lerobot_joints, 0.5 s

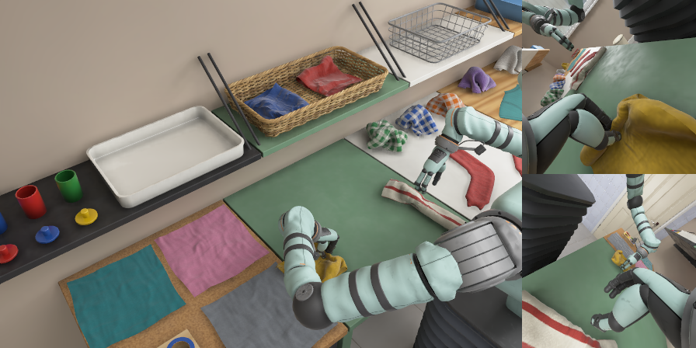R joints 32 44 -24 117 109 -100 -8, 392 -141 132, 0 0 -100, 1 100 0, 40, tips 12 13 104, 18 66 105, 3 66 105. L joints 40 50 -46 87 114 -73 -49, 452 187 14, 0 -2 -100, 6 100 -2, 0, tips 12 -29 104, 14 -41 105, 3 -41 105. Torso joints 237. Base. Camera -146 796 1028, 64 -42 -65, -58 -81 -4
{"right_j1.pos": 31.6, "right_j2.pos": 44.0, "right_j3.pos": -23.8, "right_j4.pos": 117.1, "right_j5.pos": 108.7, "right_j6.pos": -99.6, "right_j7.pos": -7.9, "right_grip.pos": 49, "right_thumb_x.pos": 12.4, "right_thumb_y.pos": 13.4, "right_thumb_z.pos": 104.4, "right_index_x.pos": 18.1, "right_index_y.pos": 65.8, "right_index_z.pos": 104.9, "right_middle_x.pos": 3.3, "right_middle_y.pos": 65.9, "right_middle_z.pos": 105.3, "left_j1.pos": 39.7, "left_j2.pos": 49.7, "left_j3.pos": -45.5, "left_j4.pos": 87.1, "left_j5.pos": 114.4, "left_j6.pos": -73.5, "left_j7.pos": -48.6, "left_grip.pos": 0, "left_thumb_x.pos": 11.9, "left_thumb_y.pos": -28.8, "left_thumb_z.pos": 104.1, "left_index_x.pos": 14.4, "left_index_y.pos": -41.2, "left_index_z.pos": 104.9, "left_middle_x.pos": 3.4, "left_middle_y.pos": -41.4, "left_middle_z.pos": 105.5, "t1.pos": 236.6, "forward.pos": 0.0, "left.pos": 0.0, "turn_left.pos": 0.0}

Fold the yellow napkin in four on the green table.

{"right_j1.pos": 31.6, "right_j2.pos": 44.1, "right_j3.pos": -23.8, "right_j4.pos": 117.2, "right_j5.pos": 108.7, "right_j6.pos": -99.6, "right_j7.pos": -7.8, "right_grip.pos": 50, "right_thumb_x.pos": 12.6, "right_thumb_y.pos": 13.7, "right_thumb_z.pos": 104.4, "right_index_x.pos": 18.1, "right_index_y.pos": 65.4, "right_index_z.pos": 104.8, "right_middle_x.pos": 3.3, "right_middle_y.pos": 65.5, "right_middle_z.pos": 105.2, "left_j1.pos": 44.0, "left_j2.pos": 50.0, "left_j3.pos": -49.9, "left_j4.pos": 91.5, "left_j5.pos": 108.1, "left_j6.pos": -74.7, "left_j7.pos": -37.7, "left_grip.pos": 0, "left_thumb_x.pos": 13.9, "left_thumb_y.pos": -43.8, "left_thumb_z.pos": 99.1, "left_index_x.pos": 16.2, "left_index_y.pos": -30.5, "left_index_z.pos": 100.3, "left_middle_x.pos": 3.4, "left_middle_y.pos": -35.9, "left_middle_z.pos": 102.7, "t1.pos": 236.6, "forward.pos": 0.1, "left.pos": 0.0, "turn_left.pos": 0.0}
